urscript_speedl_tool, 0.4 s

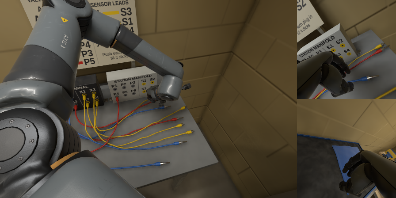R 541 333 -95, -1 100 0, 83 1 -55, 23, tips 17 27 123, 25 66 124, 6 66 125, -13 40 67. L 47 532 458, 7 100 4, 52 0 -85, 22, tips 17 -28 124, 25 -66 124, 6 -66 124, -13 -40 67. Base. Head 35 48. Camera 609, 0 74 67, 100 0 0

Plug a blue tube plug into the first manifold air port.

speedl(in_tool([0.000, 0.000, 0.000, 0.00, 0.00, 0.00]), a=5) # right
rq_move(196) # right
set_thumb([0.000, 0.000, 0.000]) # right
set_index([0.000, 0.000, 0.000]) # right
set_middle([0.000, 0.000, 0.000]) # right
set_ring([0.000, 0.000, 0.000]) # right
speedl(in_tool([0.059, 0.026, 0.063, -0.06, 0.02, 0.57]), a=5) # left
rq_move(197) # left
set_thumb([0.000, 0.000, 0.000]) # left
set_index([0.000, 0.000, 0.000]) # left
set_middle([0.000, 0.000, 0.000]) # left
set_ring([0.000, 0.000, 0.000]) # left
set_base([0.000, 0.000, 0.000])
set_head([0.00, 0.00])
